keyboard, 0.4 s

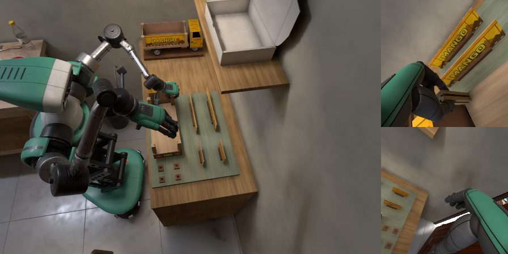R -100 648 372, 0 100 0, 100 0 -1, 96, tips 15 -12 123, 21 106 124, 4 106 125, -13 107 122, -28 104 102. L -85 1086 828, -5 96 27, -99 -1 -14, 8, tips 16 -29 124, 16 -59 126, 6 -45 63, -10 -42 56, -22 -41 51. Base. Camera 1275, 2 87 50, 100 -2 0

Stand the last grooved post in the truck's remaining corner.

L> d1 f5 x8
